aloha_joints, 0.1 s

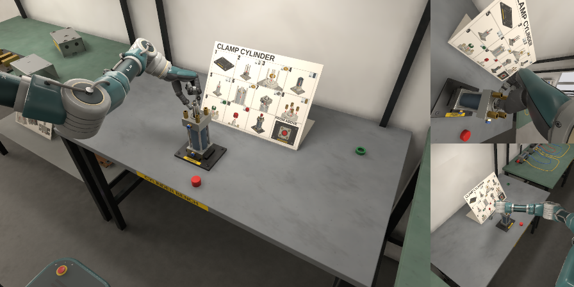R joints 45 37 -52 72 9 -78 41, 637 -364 197, -17 -47 -86, 94 -35 0, 6, tips 15 32 124, 16 61 126, 7 45 65, -10 41 58, -22 40 53. Torso joints 900. Base. Camera -12 -885 771, 61 42 -67, 53 -85 -6
[0.789, 0.650, -0.907, 1.250, 0.153, -1.363, 0.721, 0.06, 0.015, 0.032, 0.124, 0.016, 0.061, 0.126, 0.007, 0.045, 0.065, -0.010, 0.041, 0.058, -0.022, 0.040, 0.053, 0.900, 0.000, 0.000, 0.000]

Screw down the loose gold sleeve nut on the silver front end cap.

[0.724, 0.848, -0.951, 1.424, 0.317, -0.990, 0.412, 0.10, 0.015, 0.030, 0.125, 0.015, 0.063, 0.126, 0.007, 0.045, 0.065, -0.010, 0.041, 0.057, -0.022, 0.040, 0.053, 0.900, 0.000, 0.000, 0.000]
